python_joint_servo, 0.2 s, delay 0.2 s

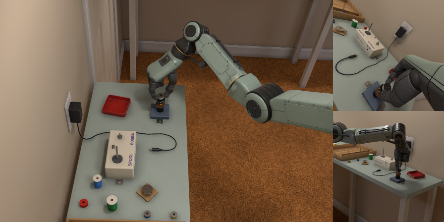R joints 28 50 54 35 -93 -70, 745 -213 96, 0 -1 -100, 67 74 0, 10, tips 21 36 148, 21 75 150, 8 54 76, -14 51 67. Torso joints 597. Camera 303 714 1051, 29 -64 -71, -89 -45 5
arm.servo_j([0.487, 0.871, 0.946, 0.618, -1.619, -1.228])
arm.gripper.move(0.010)
arm.move_thumb(0.021, 0.036, 0.148)
arm.move_index(0.021, 0.075, 0.150)
arm.move_middle(0.008, 0.054, 0.076)
arm.move_ring(-0.014, 0.051, 0.067)
torso.move(0.597)

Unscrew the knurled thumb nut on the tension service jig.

arm.servo_j([0.486, 0.824, 1.039, 0.597, -1.595, -1.109])
arm.gripper.move(0.011)
arm.move_thumb(0.021, 0.035, 0.148)
arm.move_index(0.021, 0.076, 0.150)
arm.move_middle(0.008, 0.053, 0.076)
arm.move_ring(-0.014, 0.050, 0.067)
